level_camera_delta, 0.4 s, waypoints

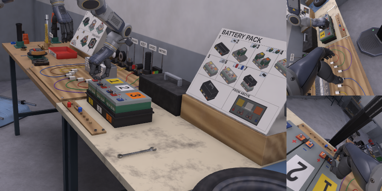R -161 414 1378, 1 100 0, -81 1 -59, 0, tips 18 35 106, 19 56 108, 7 45 65, -10 41 58, -22 41 52. L -394 283 1647, -19 97 18, -69 -26 67, 85, tips 15 3 124, 21 -97 125, 4 -97 125, -12 -98 122, -27 -94 107. Base. Camera 534, 2 32 95, 100 -6 0

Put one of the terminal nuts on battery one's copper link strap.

R499505499491500493500t500503498i501496498m500500500r500500500l500500500 L500500500500500500501t500500499i500500500m500500500r500500500l499497499 B500500500
